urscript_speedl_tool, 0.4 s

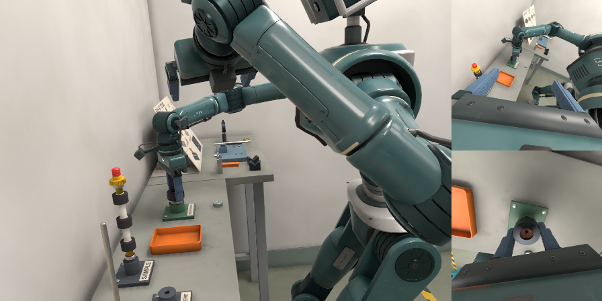R -173 379 951, 1 100 -1, -46 1 89, 48. L -29 51 595, -16 48 86, 97 -9 23, 110. Base. Camera 441, -2 26 96, 100 8 0

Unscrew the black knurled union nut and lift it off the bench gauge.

speedl(in_tool([0.000, 0.000, 0.000, -0.01, 0.00, -0.02]), a=5) # right
rq_move(121) # right
speedl(in_tool([0.000, 0.000, 0.000, 0.00, 0.00, 0.00]), a=5) # left
rq_move(0) # left
set_base([0.000, 0.000, 0.000])
